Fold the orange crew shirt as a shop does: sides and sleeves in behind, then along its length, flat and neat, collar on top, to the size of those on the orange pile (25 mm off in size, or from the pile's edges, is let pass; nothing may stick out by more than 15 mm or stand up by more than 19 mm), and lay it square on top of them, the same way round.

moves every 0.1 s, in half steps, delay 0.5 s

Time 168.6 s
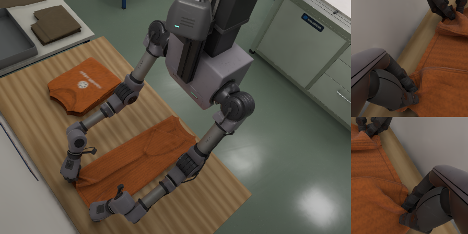C557 R430839366499600498477498403002t515534625i521551626m505551625r489547622l472548610e482774452 L464839328498600500599502511000t515460625i521448626m505448626r489453622l472451610e557775366

R504488504 L504486502
R504478502 L504476502500500502500
R502468502498500502500m500487493 L502468502
R502462502 L502462502
R504460504498500500500 L504458504500500502500
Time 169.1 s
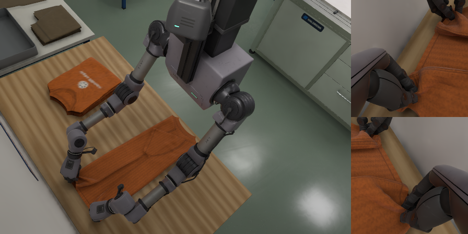C557 R430838366500600498477498403000t515537625i521552626m505552626r489549622l472548610e482774453 L464838328498600500599502510000t514458625i521448626m505448626r489453622l472451610e557775366

R506454504 L506454504
R508452506498500500500 L508454506500500502500
R508452508 L508452506
R510454510498500500500 L510452508500500502500
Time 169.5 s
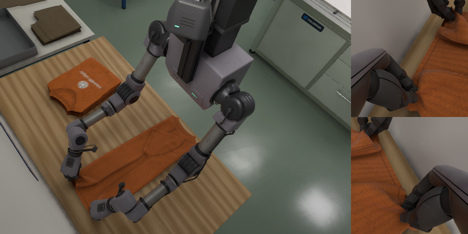C557 R431833367499600497477497403000t515537625i521552626m505553626r489549622l472548610e483775454 L465833328497600500599503510000t514458624i521448626m505448626r489453622l472451610e559776367

R510456508 L512456510
R512460508 L512460510
R508476506 L506478504
L502492500
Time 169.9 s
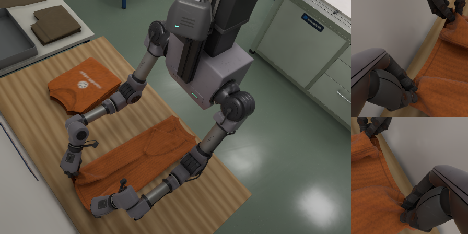C557 R432822368498600496477495403000t515537625i521552626m505553626r489549622l472548610e486777457 L466822329495600499599505511000t514458624i521448626m505448626r489453622l472451610e562778369

hold
hold
hold
hold
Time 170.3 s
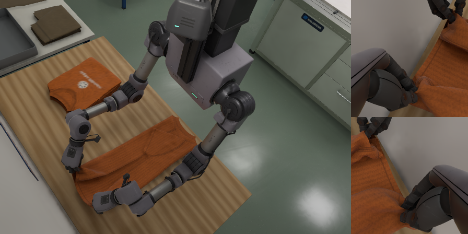C557 R435814370498600495477495403000t515537625i521552626m505553626r489549622l472548610e487778458 L468814331495600499599505511000t514458624i521448626m505448626r489453622l472451610e564778370

R498500498
hold
R498500498498500500500
R500500500
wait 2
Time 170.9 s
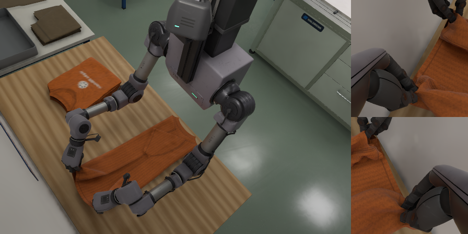C557 R435814370498600495477495403000t515537625i521552626m505553626r489549622l472548610e487778458 L468814331495600499599505510000t514458624i521448626m505448626r489453622l472451610e564778370

L500500500500500502500
hold
hold
hold
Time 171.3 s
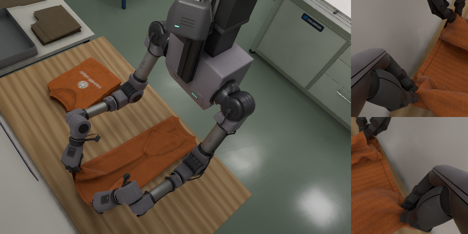C557 R434814370498600494477494403000t515537625i521552626m505553626r489549622l472548610e487778459 L468814331495600499599505510000t514458624i521448626m505448626r489453622l472451610e564778369

hold
hold
R504482506 L508484504
R510464514 L516464506
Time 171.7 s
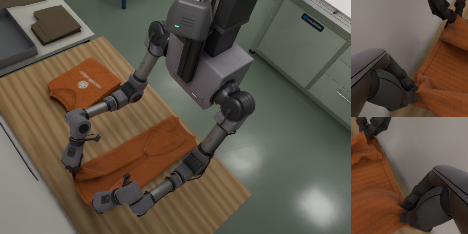C557 R434814370498600494477494403000t515537625i521552626m505553626r489549622l472548610e487778459 L468814331494600499599506510000t514458624i521448626m505448626r489453622l472451610e564779370

R516452520498500500500 L522452512500498502500
R522446522496500500500 L524446518500498504500
R530440526 L530440526
R534438528498500500500 L534438530500502502500
R536442532498500500500 L536440530500502504500
R538444534498500500500 L540444534
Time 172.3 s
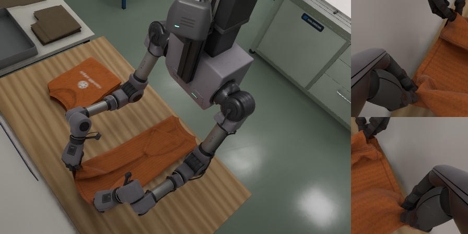C557 R436809372498600494477494403000t515537625i521552626m505553626r489549622l472548610e488779461 L471808332494600499599506511000t514458624i521448626m505448626r489453622l472451610e567779370

R544446537498500500500 L544446537502500502500
R546448537496500500500 L546450537502500502500
R546456537 L546456537500500502500
R542464535498500500500 L542462535500500502500
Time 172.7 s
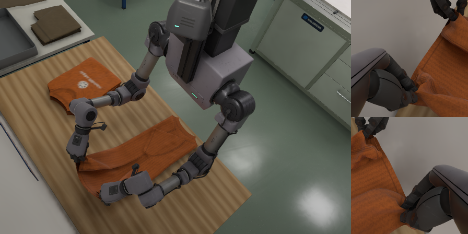C557 R442795377497600491477491403000t515537625i521552626m505553626r489549622l472548610e491781465 L477795338491600498599509511000t514458624i521448626m505448626r489453622l472451610e572781371

R536470532 L536470532500500502500
R532476528 L532476528
R526480524498498500500 L528482524
R522486520 L522486518502500502500
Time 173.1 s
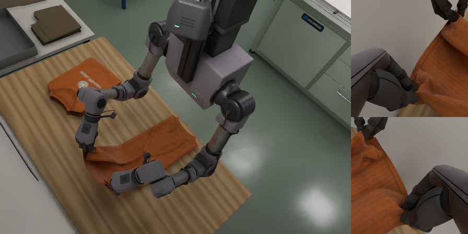C557 R452784385497599488476488404000t515537625i521552626m505553626r489549622l472548610e494783471 L487784346488599498599512511000t514458624i521448626m505448626r489453622l472451610e579782372

R514492512 L512492510
L504498502
hold
hold
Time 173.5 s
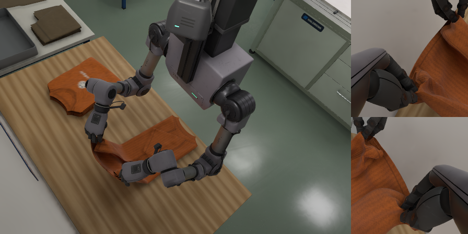C557 R460778392496599487476487404000t515537625i521552626m505553626r489549622l472548610e496783476 L495778352487599498599513511000t514458624i521448626m505448626r489453622l472451610e585783373

hold
hold
hold
hold
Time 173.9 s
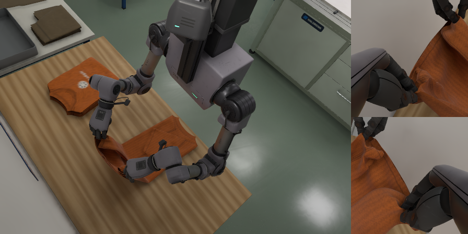C557 R462776394496599486477486404000t515537625i521552626m505553626r489549622l472548610e497784477 L497776354486599499598514511000t514458624i521448626m505448626r489453622l472451610e586783373

hold
B497500500
B488500501
L502500502 B474500502
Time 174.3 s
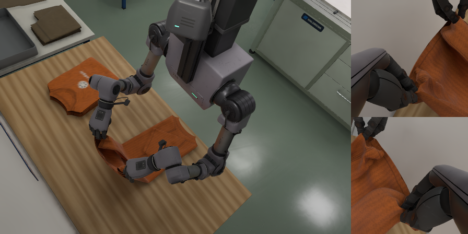C557 R462776394496599487477486404000t515537625i521552626m505553626r489549622l472548610e497784477 L497776354486599499598514511000t514458624i521448626m505448626r489453622l472451610e586783373

B461500502
B451500502
B443500503
B439500503
B439501503
